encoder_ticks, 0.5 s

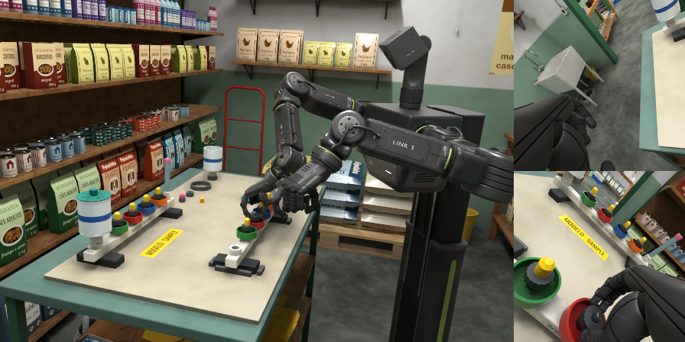R joints 112 2 -128 99 75 -71 129, 516 -2 104, 0 0 -100, 88 -48 0, 28, tips 12 17 104, 20 58 106, 5 57 106, -8 35 47, -18 35 43. L joints 102 77 -88 103 73 -74 39, 531 406 264, 0 -1 -100, -98 -20 1, 28, tips 13 -11 90, 13 -67 92, 5 -37 62, -9 -34 55, -18 -33 50. Torso joints 755. Base. Camera 814 1207 598, -23 -93 -28, -97 23 5
3323,2069,586,3172,2898,1243,3515,28,12,17,104,20,58,106,5,57,106,-8,35,47,-18,35,43,3204,2923,1052,3225,2880,1211,2496,28,13,-11,90,13,-67,92,5,-37,62,-9,-34,55,-18,-33,50,755,0,0,2048

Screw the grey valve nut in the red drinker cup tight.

3304,2292,581,3253,2745,1704,2786,36,12,15,104,20,64,105,5,64,105,-8,34,53,-18,33,49,3205,2924,1052,3224,2881,1211,2494,29,12,-11,90,13,-68,92,5,-37,62,-9,-34,55,-18,-33,49,754,0,0,2048
